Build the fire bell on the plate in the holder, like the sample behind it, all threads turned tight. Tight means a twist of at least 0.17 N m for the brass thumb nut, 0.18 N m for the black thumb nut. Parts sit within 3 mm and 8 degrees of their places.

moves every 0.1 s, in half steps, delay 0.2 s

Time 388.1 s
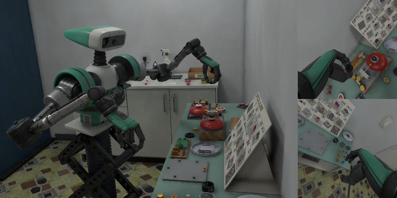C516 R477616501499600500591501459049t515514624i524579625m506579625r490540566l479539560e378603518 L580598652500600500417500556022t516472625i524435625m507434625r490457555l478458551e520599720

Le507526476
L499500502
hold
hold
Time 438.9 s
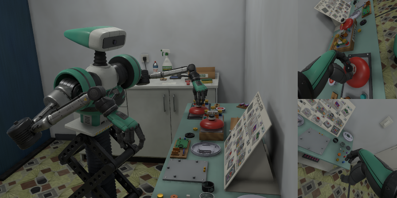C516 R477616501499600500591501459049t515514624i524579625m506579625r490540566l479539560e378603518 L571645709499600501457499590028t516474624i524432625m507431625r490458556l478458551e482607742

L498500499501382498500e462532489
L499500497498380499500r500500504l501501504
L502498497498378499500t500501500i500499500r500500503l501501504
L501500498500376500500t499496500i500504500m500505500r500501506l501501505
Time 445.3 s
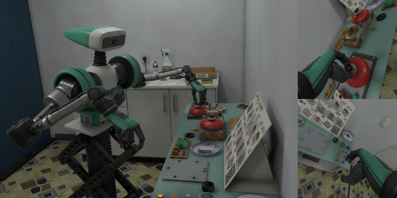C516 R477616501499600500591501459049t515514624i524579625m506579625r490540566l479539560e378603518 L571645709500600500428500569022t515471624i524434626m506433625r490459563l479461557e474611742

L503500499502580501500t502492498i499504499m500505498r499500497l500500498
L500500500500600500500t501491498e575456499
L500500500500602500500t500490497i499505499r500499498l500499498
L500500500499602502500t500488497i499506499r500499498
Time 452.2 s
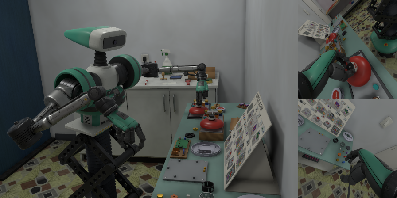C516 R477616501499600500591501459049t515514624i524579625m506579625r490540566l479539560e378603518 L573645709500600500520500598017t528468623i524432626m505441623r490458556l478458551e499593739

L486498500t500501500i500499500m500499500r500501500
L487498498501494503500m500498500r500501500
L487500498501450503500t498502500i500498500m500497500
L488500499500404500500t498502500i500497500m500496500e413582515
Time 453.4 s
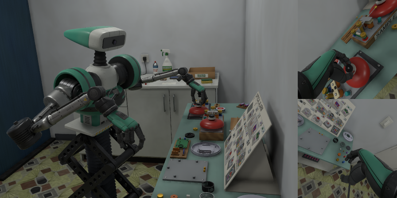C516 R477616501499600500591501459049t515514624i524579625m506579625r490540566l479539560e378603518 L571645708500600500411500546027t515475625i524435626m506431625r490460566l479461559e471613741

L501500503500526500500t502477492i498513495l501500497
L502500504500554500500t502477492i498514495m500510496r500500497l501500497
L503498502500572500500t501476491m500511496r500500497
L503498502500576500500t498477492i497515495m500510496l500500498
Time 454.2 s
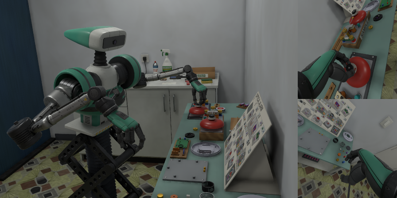C516 R477616501499600500591501459049t515514624i524579625m506579625r490540566l479539560e378603518 L571645709499600500455499589019t526469623i522433626m505438624r490460560l479461554e484607741

L499500494500578500500t488478491m501503498r500499498l500499498
L496498495500574500500m501501499r500499498l500499499
L495498497500552500500t486477491m501499500l500499499
Lt496477492i497522493m501499501r499499499l500499499
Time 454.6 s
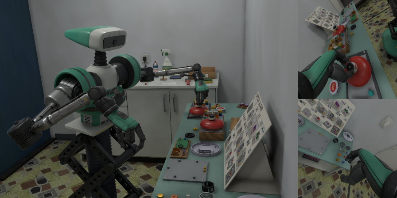C516 R477616501499600500591501459049t515514624i524579625m506579625r490540566l479539560e378603518 L573645709500600500499500600018t524470623i524432626m505442622r490459558l479460552e494599740

Lt503484495i497523493m500500501r499498499
L492498504502502501500t511485495i498517495m500505498
Lt510491497i498516495m499508497
Lt510491498i498516495
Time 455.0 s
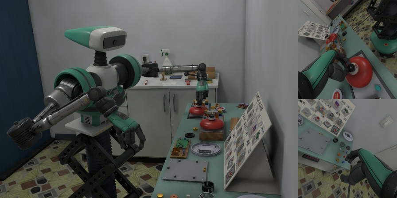C516 R477616501499600500591501459049t515514624i524579625m506579625r490540566l479539560e378603518 L573645708501600500521500598000t506453618i524437625m506441623r490458556l478458551e499593739

L493504507
L490504508501498503500t508499500i498512496m500503498r500501502l500501501
L486504510501496503500t507513504i498502498m501495501r500501503l501501503
L486504510502494501500t505524506i500493499m501488502r500502508l500501505
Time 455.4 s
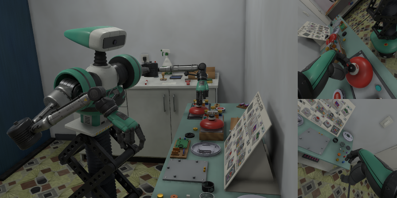C516 R477616501499600500591501459049t515514624i524579625m506579625r490540566l479539560e378603518 L573644708501600500522500598000t508451618i525437626m506442623r490457556l478458551e499593739

L486504510503494502500t505526506i500492499m500488502r500501505l501501505
Lt507528506i500492500m500492501l500501503
L493510507501502503500t512524504i500497500r500500502l500500502
L501506503499504502500l500500502
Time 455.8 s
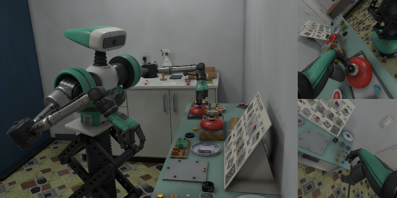C516 R477616501499600500591501459049t515514624i524579625m506579625r490540566l479539560e378603518 L572644708501600500519500598016t507463621i524432625m506432625r490459562l478460555e498595739

L503500499500504500500t503499500r500500502
Lt498493500r500500502
Ll501500501
L500500500500502500500r500501501
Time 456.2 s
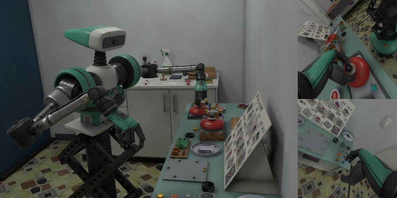C516 R477616501499600500591501459049t515514624i524579625m506579625r490540566l479539560e378603518 L571645709500600500521500598039t517483625i524429625m506429625r490459564l478460558e498595739

L500500500
Ll500501501
hold
L500500500500498500500
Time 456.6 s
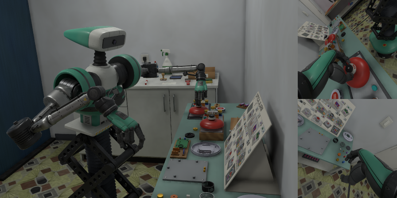C516 R477616501499600500591500459049t515514624i524579625m506579625r490540566l479539560e378603518 L571645709500600500522500598034t515478625i524429625m506429625r490459566l479460559e498594739

L503500499500496500500
L503500499500494500500
L503498499500494500500
hold
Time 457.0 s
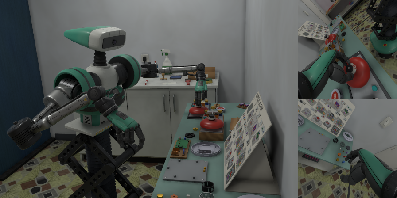C516 R477616501499600500591501459049t515514624i524579625m506579625r490540566l479539560e378603518 L571645709500600500520500598034t515478625i524429625m506429625r490460566l478461560e498594739

L500500500500498500500
hold
hold
hold
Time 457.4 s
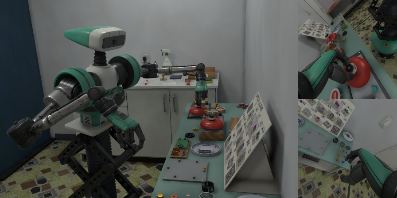C516 R477616501499600500591501459049t515514624i524579625m506579625r490540566l479539560e378603518 L571645709499600500518500598034t515478625i524429625m506429625r490460566l478461560e498595739

Lt499503500i499495501m500503498
Lt499513501i497485502m499516488
Lt500524501i496474501m499524472
Lt500529499i495472498m500521461
Lt501522497i494481496m501518459
Lt500512497m501505480
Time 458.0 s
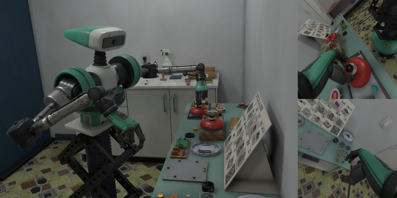C516 R477616501499600500591501459049t515514624i524579625m506579625r490540566l479539560e378603518 L572645708500600500518500598049t515490626i521413627m505439616r490460566l478461560e498595739

Lm500501491
Lm500500496
hold
hold
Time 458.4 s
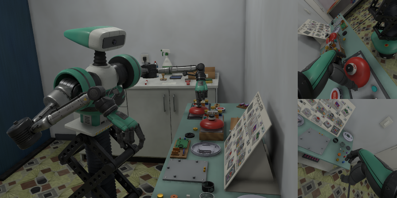C516 R477616501499600500591500459049t515514624i524579625m506579625r490540566l479539560e378603518 L571645709500600500518500598072t515512623i516394623m506457576r490460566l478461560e498595739

hold
Le499522494
L499498502e501542488
Le501548484
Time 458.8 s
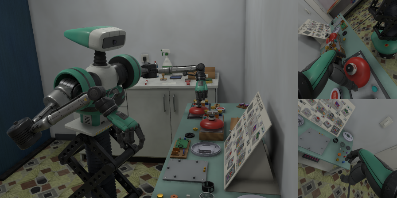C516 R477616501499600500591501459049t515514624i524579625m506579625r490540566l479539560e378603518 L571645709499600500518500598072t515512623i516394623m506456574r490460566l478461560e498595739

Le503548481
Le504550476
Le506552473
L502500501e508548469
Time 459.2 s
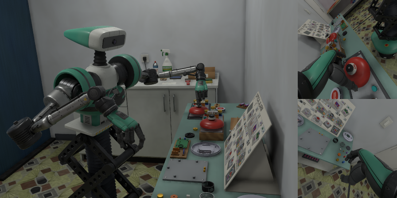C516 R477616501499600500591501459049t515514624i524579625m506579625r490540566l479539560e378603518 L571645709499600500518500598072t515512623i516394623m506456574r490460566l478461560e498607735

Le508542469
hold
hold
L499498502503500499500
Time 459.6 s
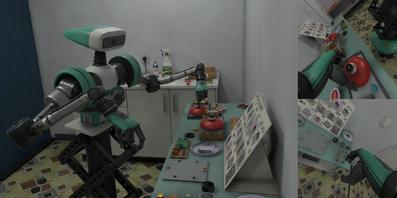C516 R477616501499600500591501459049t515514624i524579625m506579625r490540566l479539560e378603518 L572645709499600500518501598072t515512623i516394623m506456574r490460566l478461560e500615730

hold
hold
hold
hold
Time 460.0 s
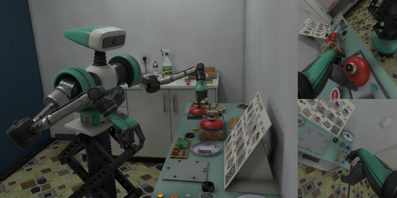C516 R477616501499600500591501459049t515514624i524579625m506579625r490540566l479539560e378603518 L572645709500600501518499598072t515512623i516394623m506456574r490460566l478461560e500614730

hold
L502470497e502480511
L507442490500498500500t500492502i499509502e507454522
L527438463500490500500t500487502i499515502e518430524
L549454434500482500500t500484501i500517501e531434508
L564480415497476501500t500488500i500511500
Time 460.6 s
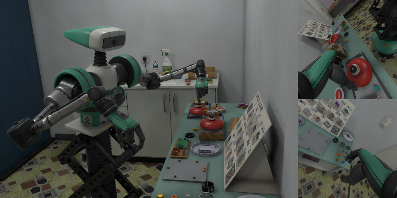C516 R477616501499600500591501459049t515514624i524579625m506579625r490540566l479539560e378603518 L573638708500600501517499599066t515509624i515399625m506456574r490460566l478461560e501610732

L570498409497474501500t500492500
L572508406498472499500t500496500i500502500
L575510406499472497500t500496500i500505500
L574510403499472497500t500499500i500501500e555538421
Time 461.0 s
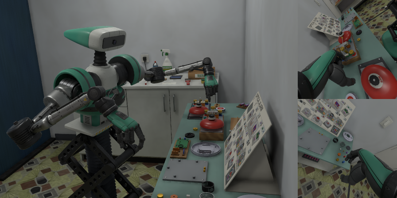C516 R477616501499600500591501459049t515514624i524579625m506579625r490540566l479539560e378603518 L585634691498600501501499600044t515493625i515413625m506456574r490460566l478461560e509600731

L571508403498474499500
L562506414498478499500i500498500
L550504432499482497500
L529502459
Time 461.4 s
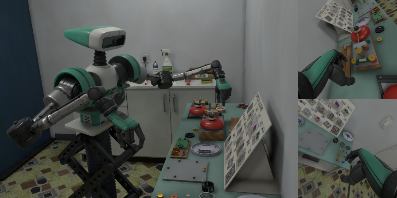C516 R477616501499600500591501459049t515514624i524579625m506579625r490540566l479539560e378603518 L600636673498600501482499598041t515492625i515415625m506456574r490460566l478461560e520606716

hold
hold
hold
hold
